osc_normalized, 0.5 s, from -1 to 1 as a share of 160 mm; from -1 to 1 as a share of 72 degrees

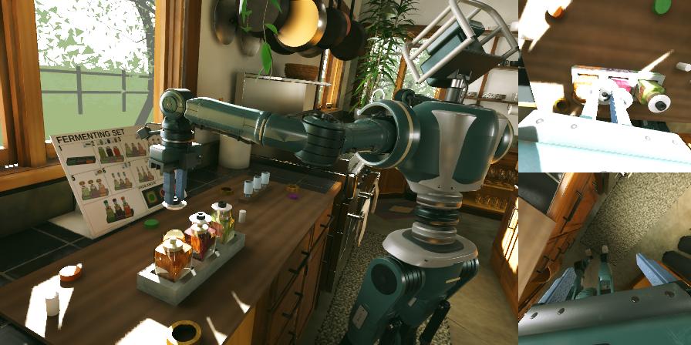R 364 -202 254, 0 0 -100, 0 -100 0, 110. L 119 737 195, 0 1 -100, 52 -85 -1, 21. Base. Camera -576 888 476, 85 -44 -28, -43 -90 11

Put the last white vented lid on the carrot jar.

[0.000, 0.000, 0.000, 0.000, 0.000, 0.000, -1.00, -0.367, 0.083, -0.149, 0.000, 0.000, 0.000, 0.79, 0.000, 0.000, 0.000]
